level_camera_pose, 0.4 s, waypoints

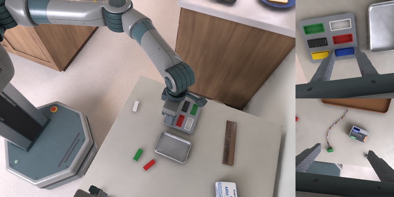R -154 632 -13, 0 100 0, -40 0 -92, 128. L 84 766 353, 0 100 0, -40 0 -92, 53. Camera 791, -1 87 49, 100 1 0
R462658247500600500460500408128 L521691338500600500460500408053

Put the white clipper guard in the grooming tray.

R461658247500600500460500408128 L499685347506600498470500404056
